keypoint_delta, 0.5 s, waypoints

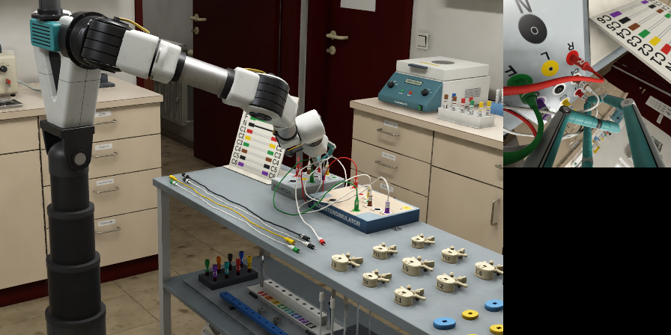R 226 689 2395, 18 59 79, 12 -81 58, 33, tips 0 53 154, 5 4 197, -7 5 198. Base. Camera 763, 0 28 96, 100 -2 0

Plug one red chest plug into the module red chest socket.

R500499501499508493501490506i507503501m494503501 B500500500
